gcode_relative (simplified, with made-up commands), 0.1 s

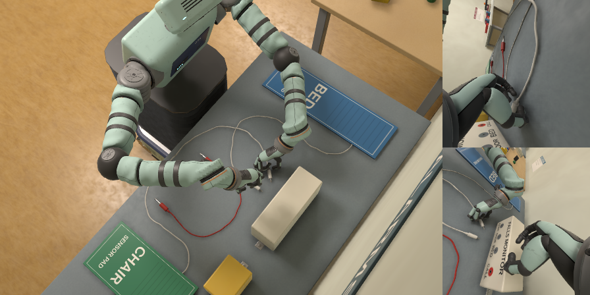R 613 -256 987, 18 -8 -98, 43 90 0, 13, tips 14 21 91, 14 58 92, 5 36 63. L 586 -122 800, 32 -29 -90, 67 74 0, 14, tips 14 -21 91, 14 -58 91, 5 -36 62. Base. Camera 882 -588 2280, -30 27 -92, 77 64 -6

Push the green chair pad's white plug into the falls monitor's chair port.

T1 G91 G1 X0.0 Y0.0 Z0.0 A0.0 B0.0 C0.0 S13.6
T2 G91 G1 X0.0 Y0.0 Z0.0 A0.0 B0.0 C0.0 S6.6
T2 M100 (thumb) 0.1 -0.4 0.9
